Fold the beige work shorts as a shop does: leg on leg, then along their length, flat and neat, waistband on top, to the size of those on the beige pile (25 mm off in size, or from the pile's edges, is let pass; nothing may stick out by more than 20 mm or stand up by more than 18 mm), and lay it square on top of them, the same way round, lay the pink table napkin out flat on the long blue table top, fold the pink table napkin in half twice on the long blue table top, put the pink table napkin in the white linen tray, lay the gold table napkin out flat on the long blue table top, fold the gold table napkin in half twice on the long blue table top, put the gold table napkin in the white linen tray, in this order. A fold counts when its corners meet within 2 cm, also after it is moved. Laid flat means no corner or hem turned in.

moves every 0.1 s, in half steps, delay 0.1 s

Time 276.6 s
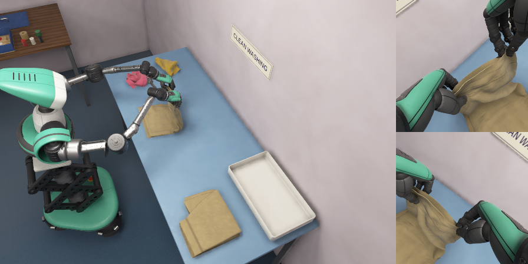C551 R470819567506598516585487551000t514542624i521554626m505554626r487547622l473549610e404801478 L459828600515598491402514486000t515457622i516442626m504444625r487450621l473448609e346803614

hold
hold
hold
hold
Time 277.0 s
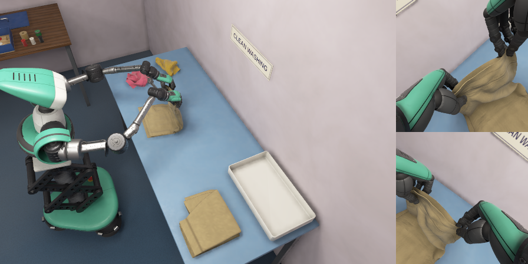C551 R470819567505598517585487551000t514542624i521554626m505554626r487547622l473549610e404801478 L460828601515598491402514486000t515457622i516442626m504444625r487450621l473448609e347803614

hold
hold
R500500500
R496500498 L496500498
R492500497 L492500497500500498500
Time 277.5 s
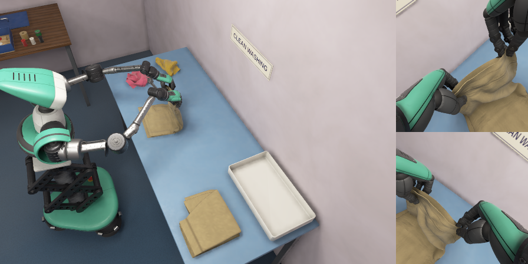C551 R470819567506598517585487551000t514542624i521554626m505554626r487547622l473549610e404801478 L460828601515598491402514486000t514457622i516442626m504444625r487450621l473448609e347803614

R486502493500500498500 L486502495502500496500
R477506491 L482504493502500496500
R471508490502500498500 L475506492502500494500
R467510488502500498500 L471510490501500492500
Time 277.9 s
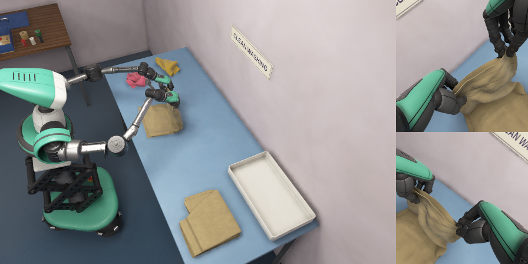C551 R468820566507598517585486551000t514542624i521554626m505554626r487547622l473549610e404802475 L457828600517598492402516486000t514457622i516442626m504444625r487450621l473448609e344804617

R465514486502500498500 L469512488503500492500
R465514486500500496500 L469512488503500492500
R467516488500500496500 L471514488503500492500
R467516488 L471516488502500494500
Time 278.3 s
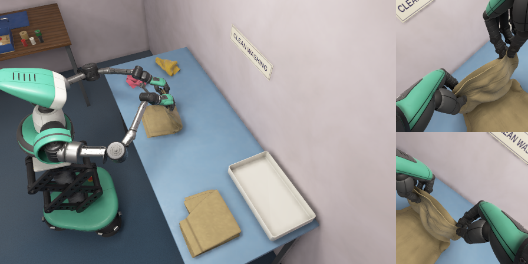C551 R460823564510598518585483550000t514542624i521554626m505554626r487547622l473549610e404806468 L451831597524597494404523486000t514457622i516442626m504444625r487450621l473448609e337808623

R467516488502500498500 L471516488502500494500
R467518488 L471514490501500492500
R467520488502500498500 L471516490503500492500
R467520488500500498500 L471518488503500492500
